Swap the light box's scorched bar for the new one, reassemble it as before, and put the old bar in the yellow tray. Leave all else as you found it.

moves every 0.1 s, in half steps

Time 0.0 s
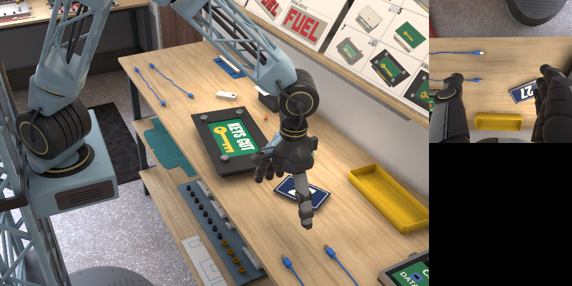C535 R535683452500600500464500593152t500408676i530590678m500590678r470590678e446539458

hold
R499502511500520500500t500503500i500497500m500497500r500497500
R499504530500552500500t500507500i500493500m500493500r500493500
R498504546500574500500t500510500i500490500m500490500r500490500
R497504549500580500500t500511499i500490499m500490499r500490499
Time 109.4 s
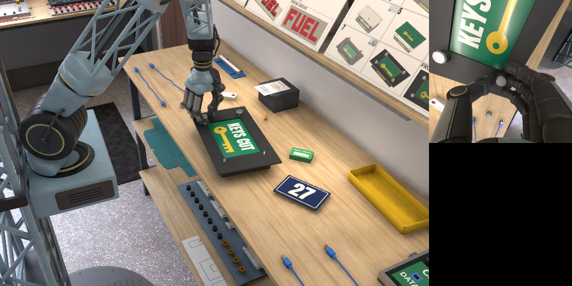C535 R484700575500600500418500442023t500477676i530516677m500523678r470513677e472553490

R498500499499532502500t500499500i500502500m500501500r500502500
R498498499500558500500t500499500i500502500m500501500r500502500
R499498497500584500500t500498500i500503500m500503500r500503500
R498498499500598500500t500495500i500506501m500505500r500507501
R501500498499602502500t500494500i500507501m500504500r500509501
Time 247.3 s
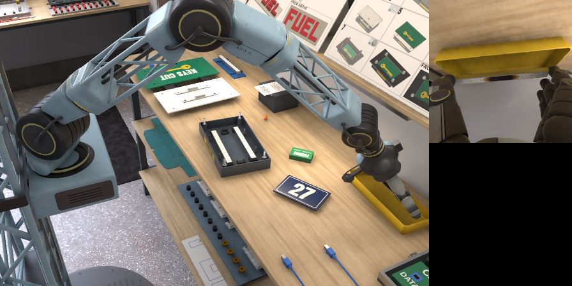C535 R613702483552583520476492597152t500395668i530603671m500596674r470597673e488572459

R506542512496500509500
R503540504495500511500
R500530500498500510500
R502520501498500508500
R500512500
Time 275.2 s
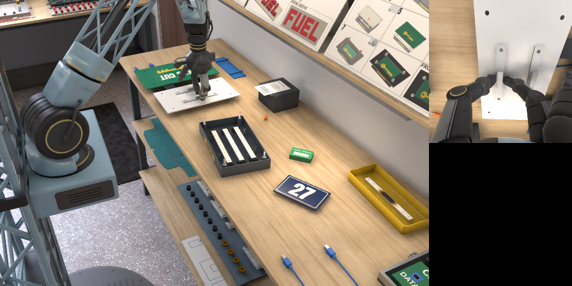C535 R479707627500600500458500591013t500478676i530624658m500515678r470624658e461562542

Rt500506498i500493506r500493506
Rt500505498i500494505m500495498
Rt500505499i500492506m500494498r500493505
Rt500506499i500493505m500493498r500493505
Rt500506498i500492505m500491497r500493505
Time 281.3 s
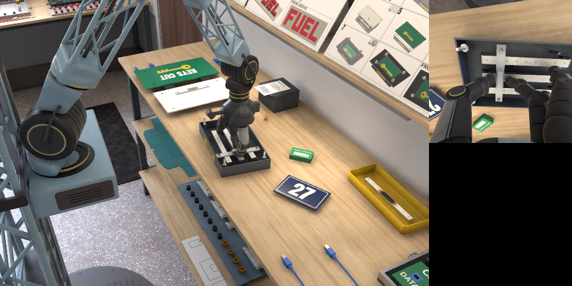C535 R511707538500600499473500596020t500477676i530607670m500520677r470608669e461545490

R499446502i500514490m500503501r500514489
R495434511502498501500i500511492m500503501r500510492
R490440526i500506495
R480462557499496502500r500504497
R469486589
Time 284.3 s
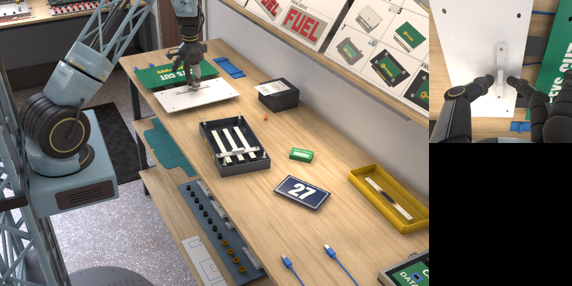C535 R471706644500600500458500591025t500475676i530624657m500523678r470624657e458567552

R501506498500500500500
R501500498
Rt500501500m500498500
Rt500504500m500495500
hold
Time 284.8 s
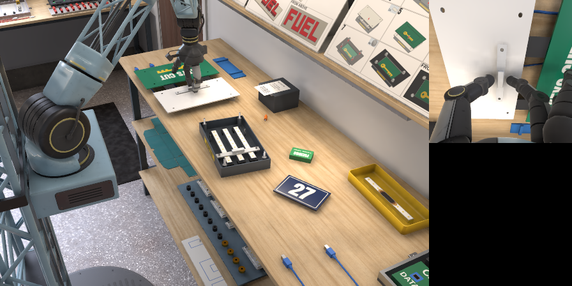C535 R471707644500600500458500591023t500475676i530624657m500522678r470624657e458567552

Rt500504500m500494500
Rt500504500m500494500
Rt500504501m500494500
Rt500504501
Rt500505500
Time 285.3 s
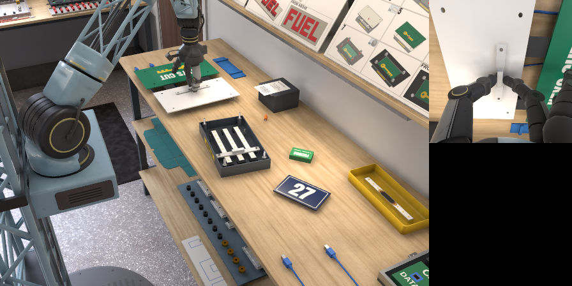C535 R471707644500600500458500591011t500480676i530624657m500514678r470624657e458567552

Rt500502499m500496498
Rt500506497i500496504m500489495r500496504
Rt500509495i500493506m500483492r500493506
Rt500511495i500493506m500482492r500493506
Ri500492506r500492506
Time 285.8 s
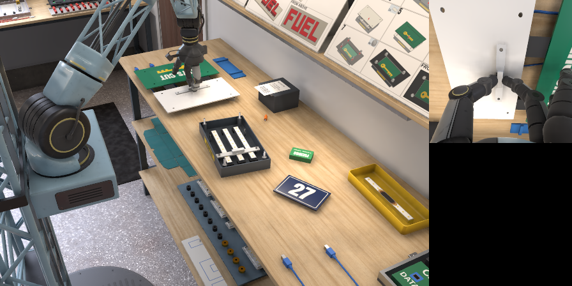C535 R471707644500600500458500591007t500483675i530619662m500512677r470619662e458567553

Ri500492506r500492506
Ri500492506r500492506
Ri500492505r500492505
Ri500492505r500492505
Ri500493504r500492505
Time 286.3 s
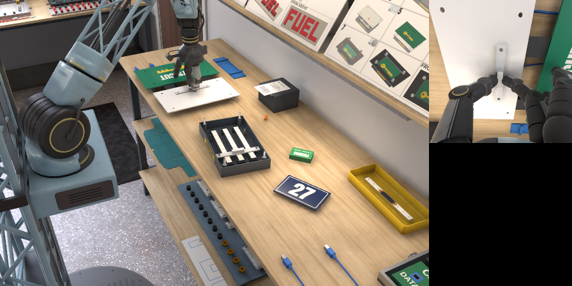C535 R471707644500600500458500591006t500483675i530608669m500512677r470609669e458567552

R500496500i500492504r500492505
R500492500r500493504
R500488500i500494503
R500482500i500494503
R501464498
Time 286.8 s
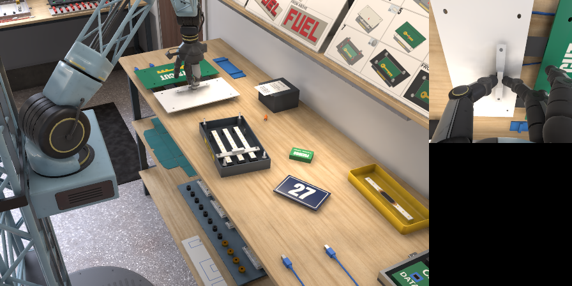C535 R471704644500600500458500591006t500483675i530598675m500512677r470599675e457566552

R501448494500502500500r500498501e496478476
R507450481500504500500
R515464459
R525482432499504502500
R534492410500506500500
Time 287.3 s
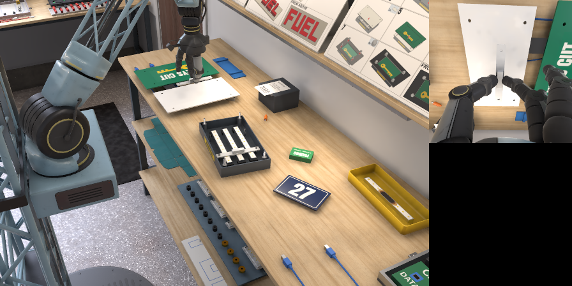C535 R474694635500600500461500592006t500483675i530595676m500512677r470597676e457558542

R542498398500506500500
R541500395
R541500395499504502500
R541500395497506501500
R541500395498506499500
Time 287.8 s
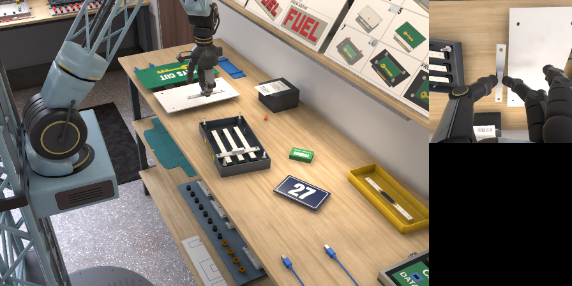C535 R485694610500600501464499593006t500483675i530595676m500512677r470597676e457549524

R541500395498506499500
R541498395499506502500
R541500395499506502500
R541500395
R539500399498504499500
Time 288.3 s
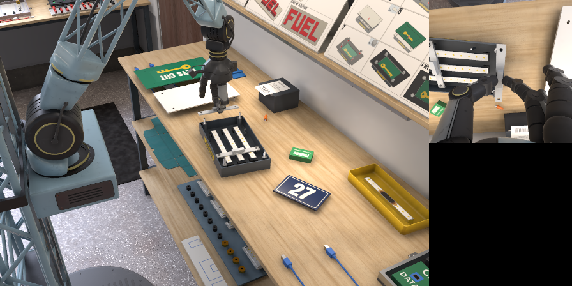C535 R496694582500600500469499595006t500483675i530595676m500512677r470597676e455543507

R535508413498506499500
R527518433
R516534461500502500500
R507544486500502500500
R500532496498502499500
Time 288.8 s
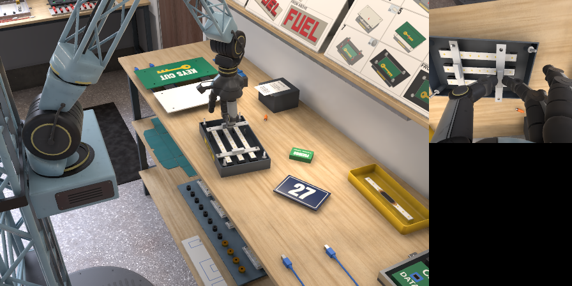C535 R503701564500600501473499596006t500483675i530595676m500512677r470597676e458544502

hold
R498498499
hold
hold
hold
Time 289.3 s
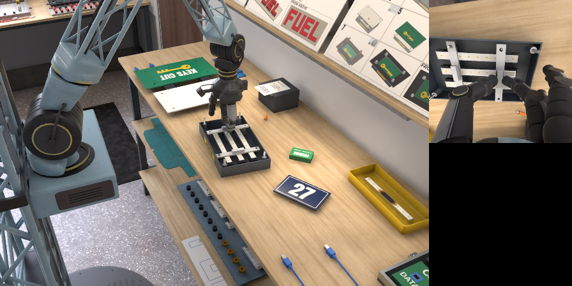C535 R503702564500600500473500596006t500483675i530595676m500512677r470597676e459545503

R502506501499500502500
R503512504498500504500
R501516503
R500514500
R500514500
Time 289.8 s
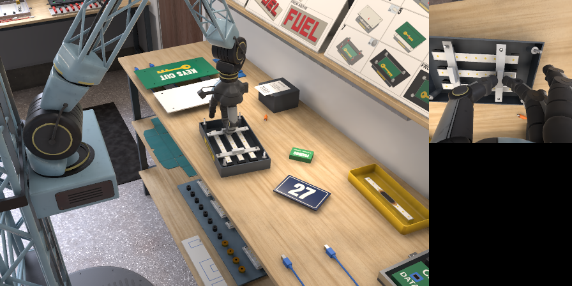C535 R503705564499600499473500596006t500483675i530595676m500512677r470597676e461547504

R500514500
hold
R500502500
hold
hold
Rt500505499m500491497
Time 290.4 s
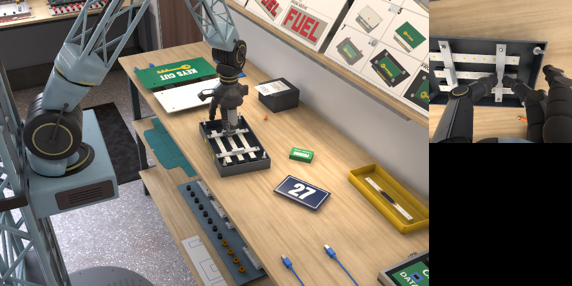C535 R504707564499600499473501596006t500483675i530595676m500512677r470597676e463548505

Rt500499500m500499500
Rm500501500
hold
Rt500500499m500501499
Rt500499500
Rt500495500i500502499m500505500r500502499
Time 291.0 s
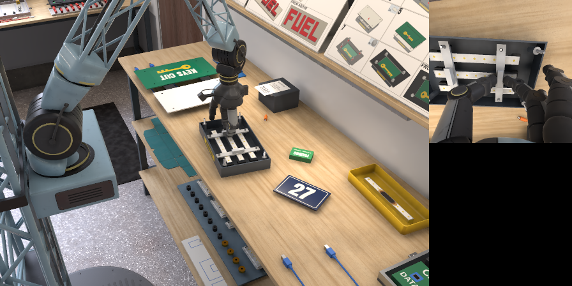C535 R503707564499600499473500596011t500481675i530595676m500515678r470597676e463548505

Rt500493500i500515492m500507500r500514492
Rt500495500i500517491r500520487
Rt500498500i500516490r500520486
R500492500502502501500t500501500i500514490r500514490
R500476500502504501500t500501501i500512490r500509493
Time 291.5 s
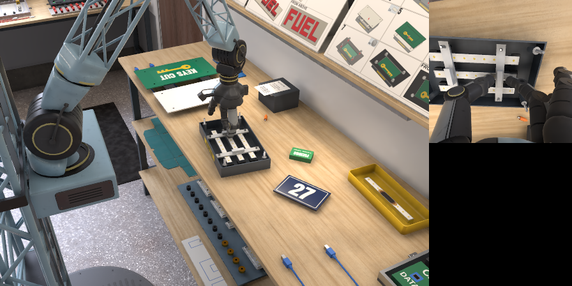C535 R503706564498600500474500596023t500475675i530614666m500522678r470619662e462547504

R499468497500524500500i500510492r500505496
R498468499500554500500i500506495r500502498
R500474500500574500500r500504497e468482511
R500474500498580499500e467484513
R500474500498580499500i500501499r500503497e465484517
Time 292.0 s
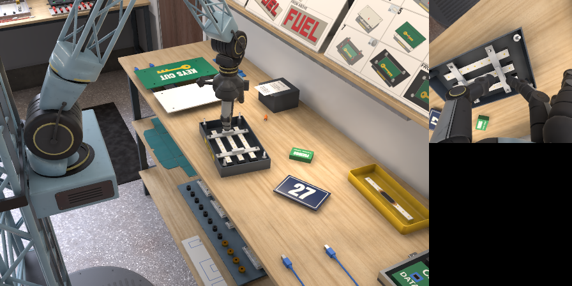C535 R503698564499600500524500597022t500476676i530624657m500522678r470624658e454542506

R500472500500580500500r500501499
R502474496500582500500
R502476490500580500500
R502482486500580500500
R503488479498580499500
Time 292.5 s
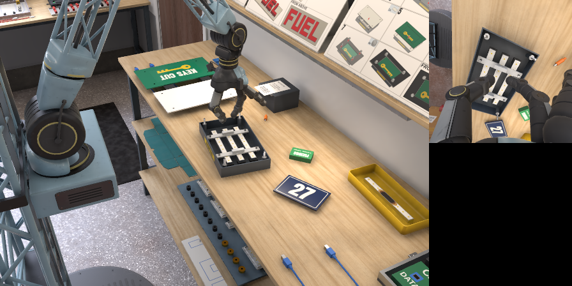C535 R504692563500600501581500559022t500476676i530625657m500522678r470625657e445538509

R502496481497562501500
R502500492499528502500
R502500496500506500500
hold
hold
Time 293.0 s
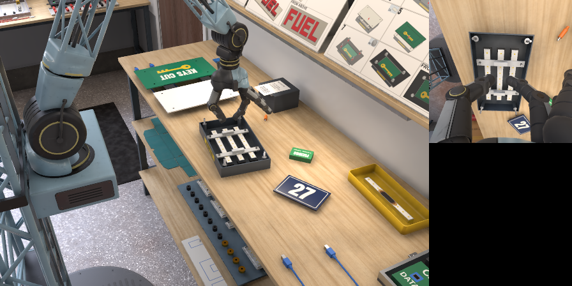C535 R504691560500600500596500526022t500476676i530625657m500522678r470625657e443537510

Rt500495501m500505501
Rt500471505i500498501m500529505r500498501
Rt500437499i500496502m500552502r500496502
Rt500420486i500495503m500574490r500496502
Rt500430478i500496502m500563484r500496502
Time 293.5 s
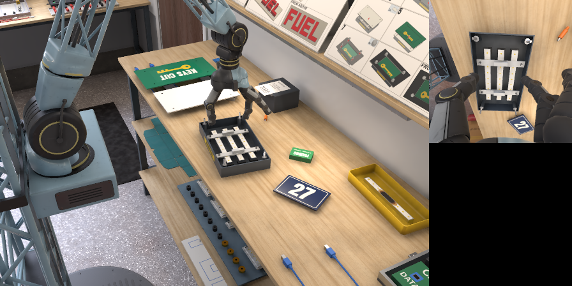C535 R504691560500600500596500527119t500427679i530621659m500569681r470621659e443537510

Rt500454477r500498501
Rt500476485m500526485
Rt500489492
Rt500495496
R499500502t500508506i500486510m500490508r500486510
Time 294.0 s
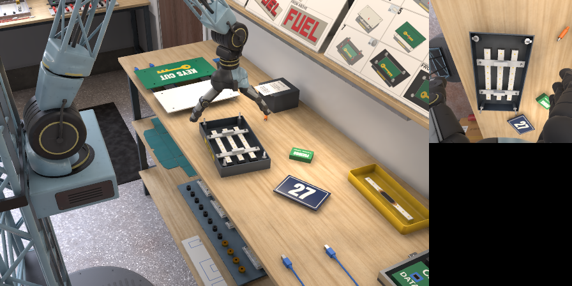C535 R504691560500600500596500527152t500383659i530618660m500616661r470619660e443537510

R496500518500508500500t500513511i500484511m500485510r500483511
R489500541500520500500t500512510i500487508m500487508r500487508
R482500571500534500500
R477500595500546500500
R474502607500552500500
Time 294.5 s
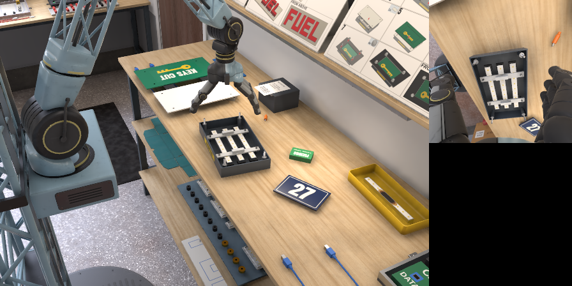C535 R501691574500600500600500502152t500394668i530603670m500603670r470604670e442539519

R473502613500554500500
R472502615500556500500
R472502615500556500500
R471502612501554498500
R471500612503554499500
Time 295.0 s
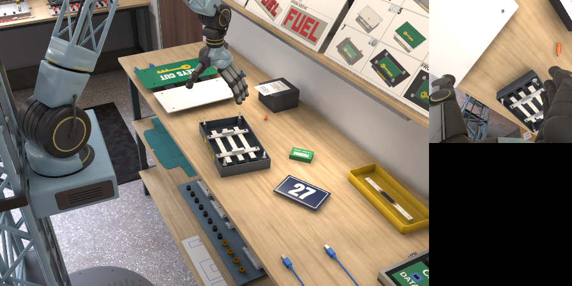C535 R493692605500600499587500451152t500395668i530603670m500603670r470604670e438546538

R473500613502556501500
R474502611500556500500
R474504607501550498500
R475502594503546499500
R483512567502536501500
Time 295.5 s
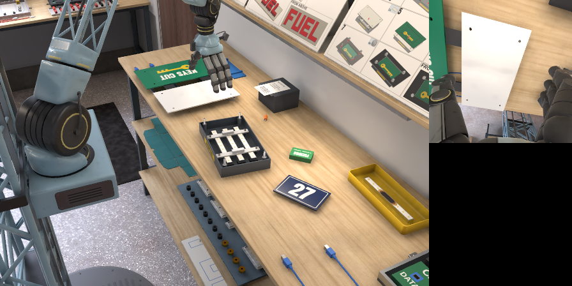C535 R485692634500600500553500415152t500395668i530603670m500603670r470604670e431555557

R491524538500526500500
R497522516501514498500
hold
hold
hold
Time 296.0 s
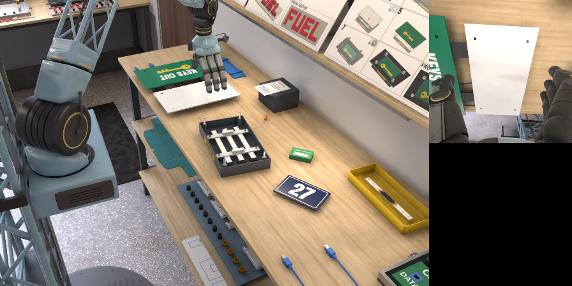C535 R484696639500600500542500409152t500395668i530603670m500603670r470604670e430559562

R483516494498500499500
R464534487496500498500
R456550486495500497500
R459560485495500497500e491514520
R474558490
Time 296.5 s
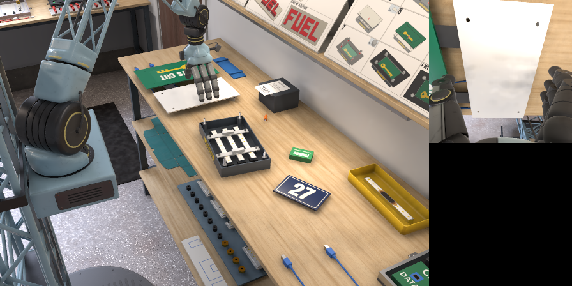C535 R476706636502600496542496409152t500395668i530603670m500603670r470604670e427561566

R491544496
R499524497
hold
R500498500
hold
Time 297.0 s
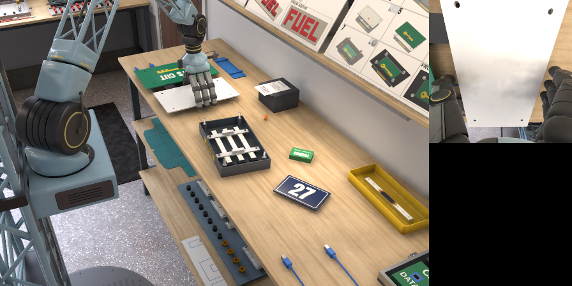C535 R475712636502600496542496409152t500395668i530603670m500603670r470604670e428563568

Rt500502501i500499500r500499501
Rt500505503i500496503m500496503r500495503
Rt500509505i500493505m500493505r500492505
Rt500510507i500490507m500490507r500489507
Rt500509506i500489506m500489506r500489506
Rt500508504i500495503m500495503r500501499
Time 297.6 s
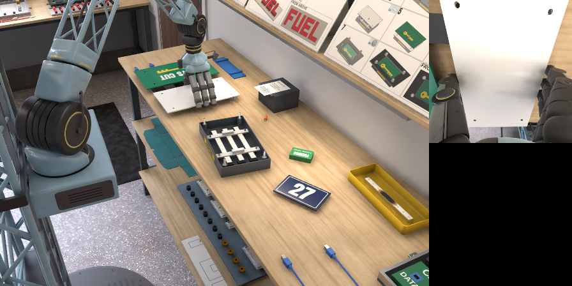C535 R475712636502600496542496409152t500402673i530596675m500596675r470596675e428563568

Rt500507503i500498501m500497501r500498501
Rt500520507i500491503m500491503r500491503
Rt500532510i500483506m500482506r500481507
Rt500535510i500480507m500480507r500479507
Rm500480507
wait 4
R501500498
R501498498
R501496498
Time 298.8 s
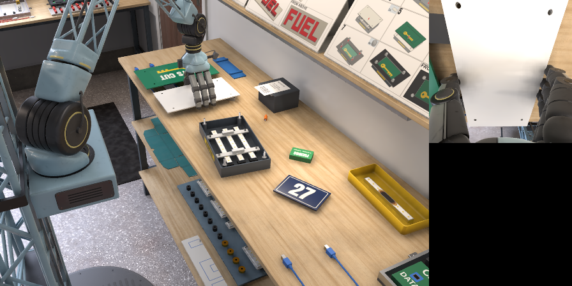C535 R475712636502600496542496409152t500405674i530595675m500595675r470595675e428563568

R500494500
R500492500
R500488500
R500488500
R500490500
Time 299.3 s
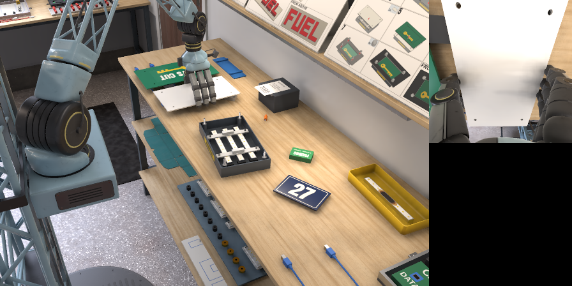C535 R475710636502600496542496409152t500405674i530595675m500595675r470595675e427562567

R500492500
hold
hold
hold
R501494498
